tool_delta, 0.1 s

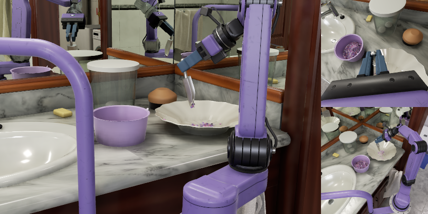R 70 209 1223, -73 61 31, 38 -2 93, 13. Camera 1437, 0 26 97, 100 -2 0

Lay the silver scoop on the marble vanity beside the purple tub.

R522453526519471482487
